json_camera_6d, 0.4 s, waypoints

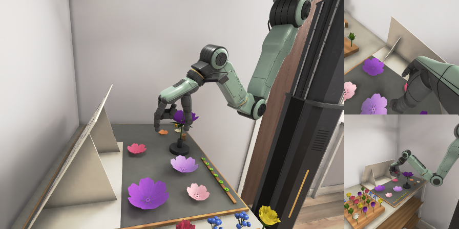R 0 40 559, -8 95 32, -96 1 -27, 52, tips 21 7 149, 19 105 150, 8 53 90, -13 48 80. Base. Camera 391, 9 -95 -31
{"arm": {"position": [0.000, 0.040, 0.559], "rotation": [0.253, 0.327, -0.911, -0.964, 0.005, -0.266], "gripper": 0.052, "thumb": [0.021, 0.007, 0.149], "index": [0.019, 0.105, 0.150], "middle": [0.008, 0.053, 0.090], "ring": [-0.013, 0.048, 0.080]}, "base": [0.000, 0.000, 0.000]}

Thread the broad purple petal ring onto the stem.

{"arm": {"position": [-0.034, 0.107, 0.492], "rotation": [0.254, 0.321, -0.912, -0.963, -0.003, -0.269], "gripper": 0.077, "thumb": [0.019, -0.011, 0.148], "index": [0.019, 0.123, 0.149], "middle": [0.008, 0.052, 0.089], "ring": [-0.013, 0.048, 0.079]}, "base": [0.001, 0.000, 0.000]}
